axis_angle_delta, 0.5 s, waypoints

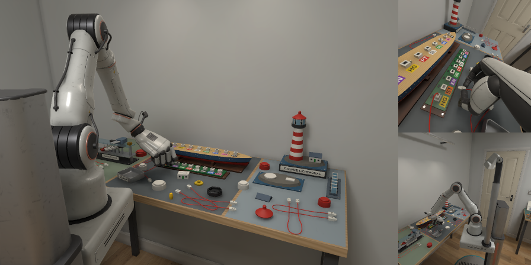R 565 -121 29, 26 -10 -96, -37 -93 0, 0, tips 24 52 155, 26 80 157, 9 64 90, -14 61 80, -31 59 72. Base. Camera -574 -410 534, 95 11 -29, 11 -99 -2

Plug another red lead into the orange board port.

position: 0.1 0.0 -2.9; rotation: 0.26 0.81 0.52 2.0; thumb: 0.0 0.3 -0.1; index: 0.0 -0.3 -0.1; middle: 0.0 -0.1 0.2; ring: 0.0 -0.1 0.1; little: 0.1 -0.1 0.1
base: 0.0 0.0 0.0
